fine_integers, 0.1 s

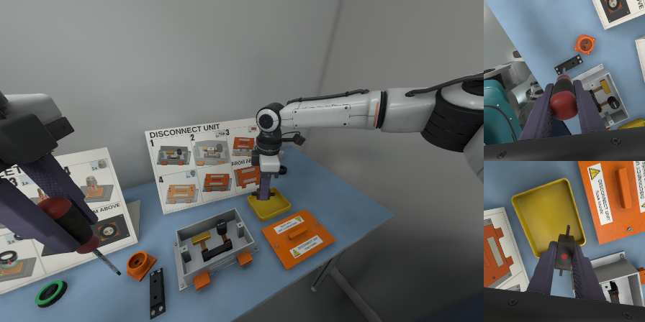R 526 -137 950, -1 1 -100, -99 15 1, 23. L 319 199 1138, 1 -1 -100, 100 -4 1, 29. Base. Camera 158 -12 1344, 82 -12 -57, -14 -99 0
52630,-13687,95022,-20447,23848,148,2325,31907,19899,113775,22587,21619,-73,2886,0,0,0

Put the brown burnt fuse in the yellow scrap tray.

54696,-16357,93626,-19531,24512,20,122,31898,19899,113799,22594,21624,-72,0,-3,-1,-2
